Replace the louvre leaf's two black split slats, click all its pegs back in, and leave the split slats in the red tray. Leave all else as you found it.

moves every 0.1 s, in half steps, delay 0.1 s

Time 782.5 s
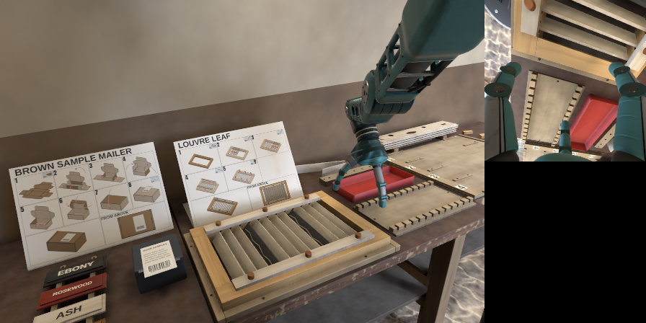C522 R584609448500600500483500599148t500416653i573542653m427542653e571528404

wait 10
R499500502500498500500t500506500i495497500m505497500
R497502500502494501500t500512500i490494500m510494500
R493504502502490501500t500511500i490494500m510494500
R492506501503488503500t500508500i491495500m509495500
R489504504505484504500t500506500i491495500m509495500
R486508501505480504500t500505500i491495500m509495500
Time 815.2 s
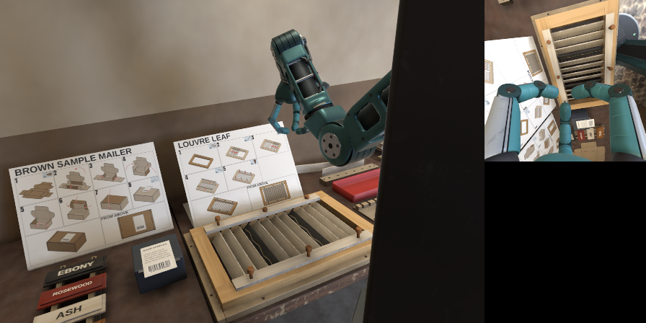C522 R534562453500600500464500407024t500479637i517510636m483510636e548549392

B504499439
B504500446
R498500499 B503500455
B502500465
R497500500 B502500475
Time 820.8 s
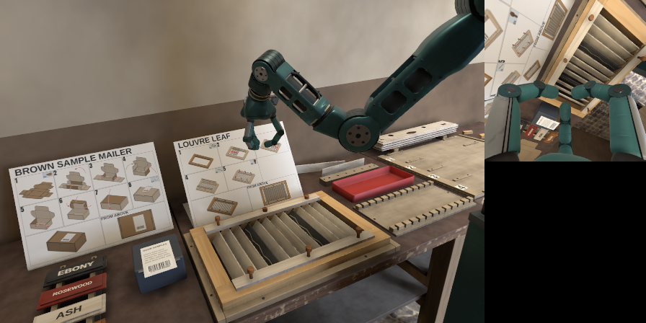C522 R507575455500600500540500408024t500479637i517510636m483510636e565554421

R503620505
R505620504502502501500
R505614504
R503606503
R503582503
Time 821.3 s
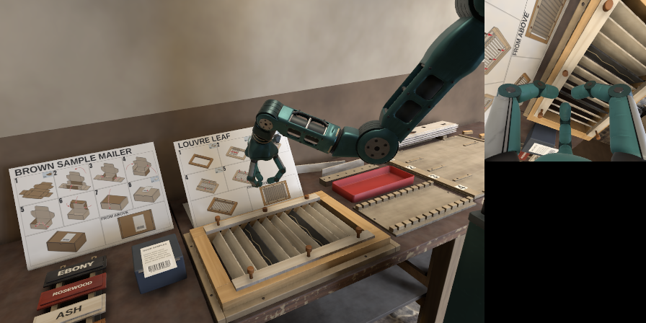C522 R508605456501600500539500408024t500479637i517510636m483510636e575561418

R502556501
R502528501
hold
hold
hold
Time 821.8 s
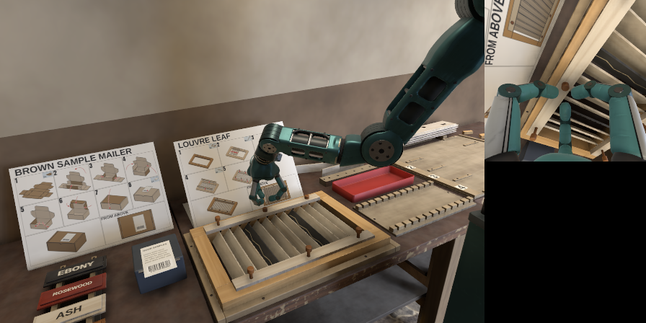C522 R508618457500600500539500408024t500479637i517510636m483510636e577562418

hold
R498502499
R498508499
R500514497
R500518497
R501522498
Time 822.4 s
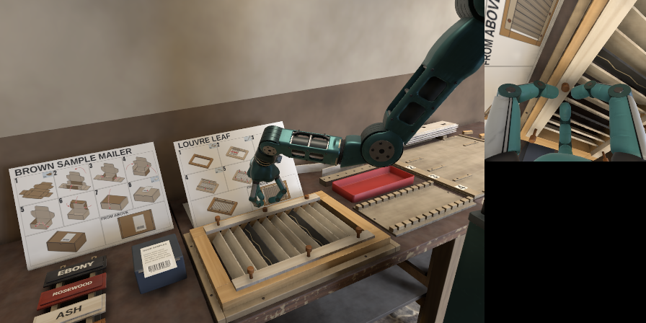C522 R508620456500600500538500408024t500479637i517510636m483510636e577562417

R500524500
R500526500
R500524500
R500518500
R500514500
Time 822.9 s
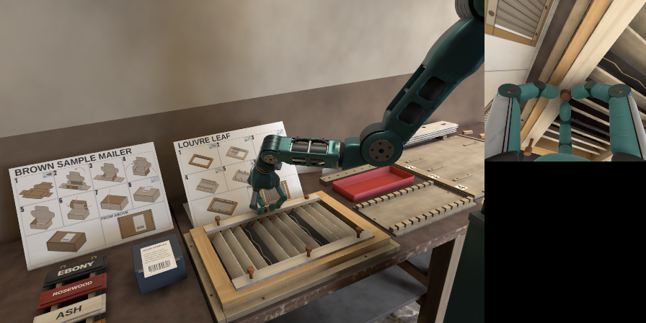C522 R508626456500600500538500408024t500479637i517510636m483510636e577562418

hold
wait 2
Rt500503500i498499501m502499501
Rt500506500i496498501m504498501
Rt500501499i496498500
Ri495497500m505497500
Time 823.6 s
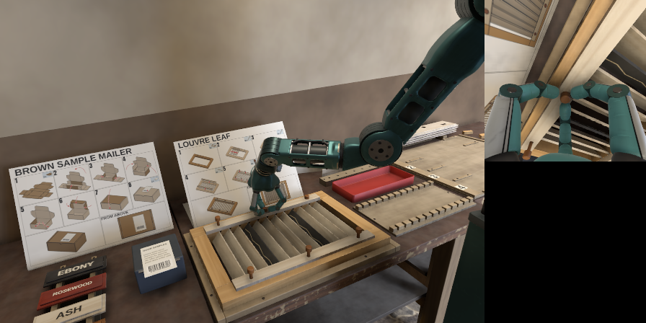C522 R508627456500600501538501408020t500481637i515509637m484509637e576562418

Rt500501499i499499499m501499499
Rt500507497i493496495m507496495
Rt500512493i487492488m513492488
Rt500514491i483490485m518490485
Rt500512492
